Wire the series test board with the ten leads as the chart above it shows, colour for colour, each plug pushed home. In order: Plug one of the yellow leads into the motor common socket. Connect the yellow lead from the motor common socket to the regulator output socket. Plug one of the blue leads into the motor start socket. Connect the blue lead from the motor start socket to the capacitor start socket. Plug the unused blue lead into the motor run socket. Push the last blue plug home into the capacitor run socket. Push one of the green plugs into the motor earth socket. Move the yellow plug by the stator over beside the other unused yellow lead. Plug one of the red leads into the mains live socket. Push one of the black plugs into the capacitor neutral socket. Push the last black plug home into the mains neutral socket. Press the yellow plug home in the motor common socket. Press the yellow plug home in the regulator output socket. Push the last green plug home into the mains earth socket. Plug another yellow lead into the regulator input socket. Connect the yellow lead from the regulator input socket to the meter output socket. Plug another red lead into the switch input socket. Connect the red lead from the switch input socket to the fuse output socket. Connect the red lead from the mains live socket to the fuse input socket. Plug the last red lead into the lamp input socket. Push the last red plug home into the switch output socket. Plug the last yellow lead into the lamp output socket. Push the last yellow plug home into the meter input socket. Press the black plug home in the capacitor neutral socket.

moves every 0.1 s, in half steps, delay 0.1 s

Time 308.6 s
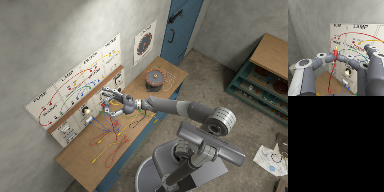C558 R463740376400505493493500600004t500484660i530594676m500512661r470595676e599682333

R457498424500494500500t500515490i500499501m500478486r500498501
R457498424499494503500t500512492i500497501m500483489r500497501
R459500428497494510500t500511493m500484490
R462502431498492516500t500509494i500499500m500486492r500499500
R468502440496494523500t500511493i500502500m500484490r500501500
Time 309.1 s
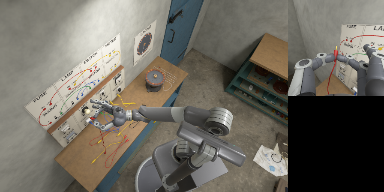C558 R452740355401503487487501599004t500484660i530592677m500512661r470592677e595682333

R473502453495496530500t500513491m500481488r500502499
R480504465496496534500t500514490m500479486
R483504472494498535500t500516489m500477484
R485502474494498535500t500517488i500500499m500475482r500501500
R484502470495496532500t500518488m500474482
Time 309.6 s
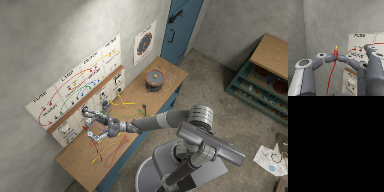C558 R445740342404476483483500598004t500484660i530594677m500512661r470593676e574683335

R479504463496496523500
R475502458497496514500i500501500
R476498456497496510500
R479500457498496505500t500516488m500476483
R479500463500496504500t500513491i500497501m500481488r500497501e475508486
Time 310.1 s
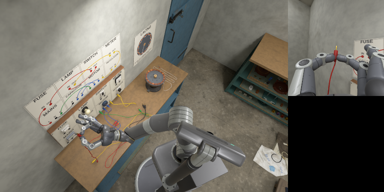C558 R439740331411459481479500598004t500485660i530595676m500512661r470594676e556687335

R481502467t500510494i500496502m500486492r500496501
R485508472499498503500t500509494i500498501r500498501
R489514478i500501500r500501500
R495526487500498500500i500502499r500502499
R502538493
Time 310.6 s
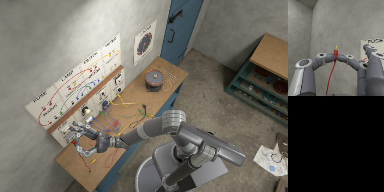C558 R434742322412456480477500597004t500484660i530592677m500512661r470592677e549690333

R515548505
R526556516
R531556520500498496500t500510493i500501500m500485491r500502500
R531550520501500491500t500512492m500483489
R526536516504502483500t500513491m500480487
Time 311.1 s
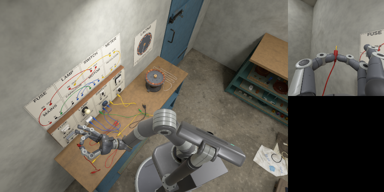C558 R439756324412458479476501597004t500484660i530594677m500512661r470594676e540694335

R520526512506502472500t500510493i500498500m500485491r500498501
R516516507507502467500t500511493i500499500m500484490r500499500
R516512507507504463500t500512491m500481488
R512512508506504461500t500514490m500479486
R513512506507502463500t500516489i500501500m500477484
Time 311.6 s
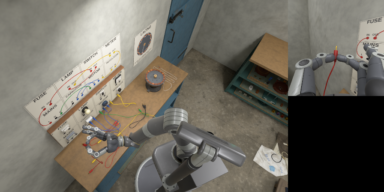C558 R444763327404482479479501598004t500484660i530593677m500512661r470594677e555688334

R513512506509504462500t500517488m500475482
R511512506508504460500t500518488m500474482
R511512506508504460500
R511512506508504460500
R514518508506504461500
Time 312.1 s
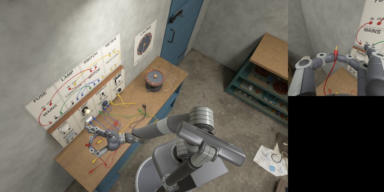C558 R447768329403518482482501598004t500485660i530594677m500512661r470594677e579682333

R517522511506506461500
R523532515506508461500
R526542518505510464500
R520556518504514471500
R506560515503516480500
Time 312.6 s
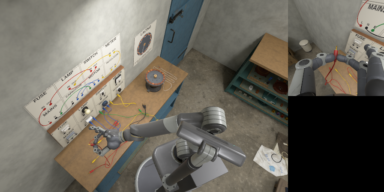C558 R453776332414551490488501599004t500485660i530594677m500512661r470594677e590682333

R494554507500514489500
R488542503499510498500t500516488m500476483
R489534504501508504500t500515489i500499500m500478485r500499500
R487532505501510504500t500512492i500497501m500483490r500497501
R484534504501510504500t500509493m500486492r500498501
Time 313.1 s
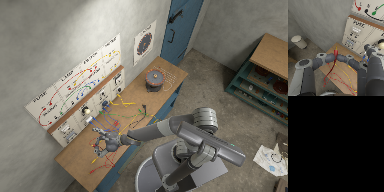C558 R451790335418557500500500600004t500484660i530594677m500512661r470594677e580682332

R475550501502512510500i500499500r500500501
R467568502501518519500i500501499r500501500e386524493
R465574505502520523500t500510493i500502499m500485491r500501499e370538480
R471564503506516526500t500512492m500483489r500501499e372548469
R475554503506514532500t500514491i500502500m500479487r500502499e373560462
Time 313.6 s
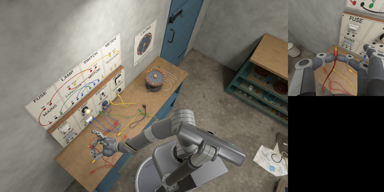C558 R444805336413548512514500599005t500484660i530593677m500512661r470593677e555687331

R479548502507514534500t500516490m500477485e374574457
R478548500506512532500t500517488m500475483e383584458
R476550499506512528500t500518488m500474482
R471556498505514517500
R463566499500518504500
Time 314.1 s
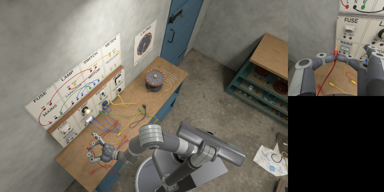C558 R437819337406522525526500597004t500484660i530595677m500512661r470595676e524707320

R458574502494520491500t500515489i500499500m500478485r500499501
R454580503492522484500m500478486
R454580503489522478500t500517488m500476484r500499500
R453582501489522477500t500518487m500474482
R450578504488520479500
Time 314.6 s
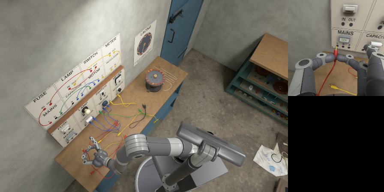C558 R425840338415531542544500590004t500484660i530594677m500512661r470594677e510723315

R449572512488518481500
R446560521489516483500r500501500
R443546531491512488500
R442532538494506491500
R445522541496502495500
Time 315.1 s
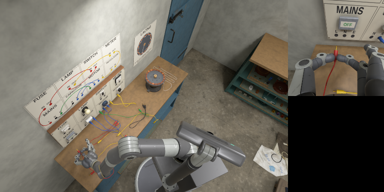C558 R410859343429547552559500581004t500484660i530594677m500512661r470595676e501737318

R459512531
R481502516499500498500
hold
Rt500517488m500476484
Rt500514490i500498501m500481488r500497501
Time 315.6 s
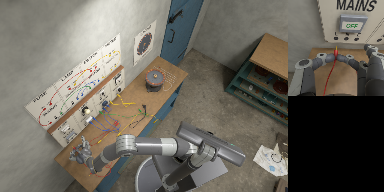C558 R401862349431550552560500580004t500484660i530594677m500512661r470594677e498742322

Rt500510493i500496501m500486492r500496501
R494502507i500498501m500487492r500498501
R479504517i500501500r500501500
R471506524i500503499r500502499
R478506520
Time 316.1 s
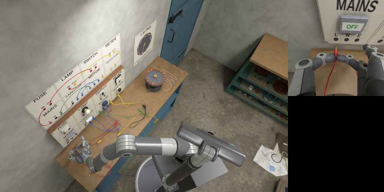C558 R399862351431550552560500580004t500484660i530592678m500512661r470592677e498744323

R488502509
hold
hold
hold
R500500500
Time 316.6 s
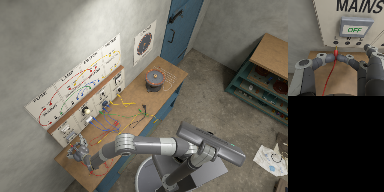C558 R396863353431550552560500580005t500484660i530594677m500512661r470593677e497746324

R496502501
R493504503498502501500
R491504504499504503500
R491502504
R491504504500502500500
R491502506
